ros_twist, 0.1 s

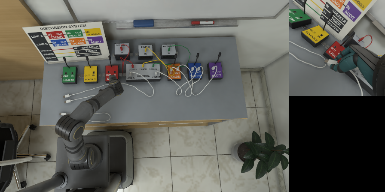R 468 -126 97, -14 16 -98, 99 5 -14, 5, tips 13 27 104, 13 50 106, 6 38 54. Base. Camera 113 -289 1280, 23 -2 -97, -4 -100 2

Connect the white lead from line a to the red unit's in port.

twist: {linear: {x: 0.127, y: -0.004, z: 0.054}, angular: {x: -0.88, y: -0.17, z: 0.05}}
gripper: {position: 0.000}
thumb: {thumb_x: 0.000, thumb_y: 0.000, thumb_z: 0.000}
index: {index_x: 0.003, index_y: -0.022, index_z: -0.011}
middle: {middle_x: 0.000, middle_y: 0.000, middle_z: 0.000}
cmd_vel: {linear: {x: 0.000, y: 0.000}, angular: {z: 0.00}}
